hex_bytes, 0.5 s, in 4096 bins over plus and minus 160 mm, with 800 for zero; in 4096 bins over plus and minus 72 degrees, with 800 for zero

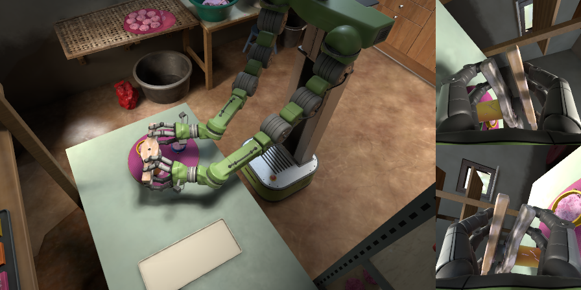R -262 906 726, -100 3 -9, 0 95 31, 58, tips 19 -29 145, 18 45 147, -18 34 146, -18 -40 146. L -257 909 547, -100 2 6, -1 -95 32, 58, tips 19 29 145, 18 -45 146, -18 -33 146, -18 41 146. Base. Camera 1071, 0 80 60, 100 0 0

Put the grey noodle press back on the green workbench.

7AB80376D7F27FA75FAA780080080080080080080081180B8008008007D37FC76880B7FB899A9A7FB80E80880080080080D7F180F800800800800800800
